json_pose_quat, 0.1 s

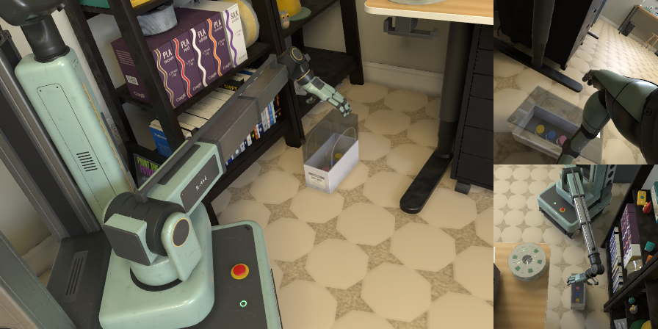R 596 654 308, 10 10 -99, 71 -71 0, 96, tips 15 -36 106, 21 130 107, 4 130 108, -13 131 105. Camera 311 -659 1161, -3 79 -62, 98 -10 -17
{"arm": {"position": [0.596, 0.654, 0.308], "rotation": [0.027, -0.921, -0.383, -0.068], "gripper": 0.096, "thumb": [0.015, -0.036, 0.106], "index": [0.021, 0.130, 0.107], "middle": [0.004, 0.130, 0.108], "ring": [-0.013, 0.131, 0.105]}}

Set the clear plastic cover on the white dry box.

{"done": true}
